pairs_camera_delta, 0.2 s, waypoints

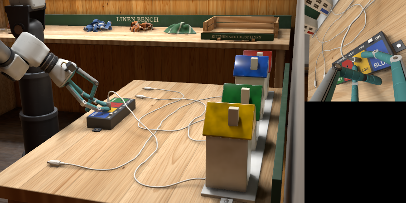R -139 7 1286, 76 55 33, -62 78 11, 53, tips 0 53 154, 20 11 199, -20 11 199. Base. Camera 446, -3 -95 -30

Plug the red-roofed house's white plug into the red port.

position x=-9 y=-4 z=-5 rotation rx=-0.2 ry=-0.2 rz=+0.7 grip=-1 thumb thumb_x=+0 thumb_y=+0 thumb_z=+0 index index_x=-1 index_y=+0 index_z=+0 middle middle_x=+1 middle_y=+0 middle_z=+0 | base forward=+0 left=+0 turn_left=+0.0
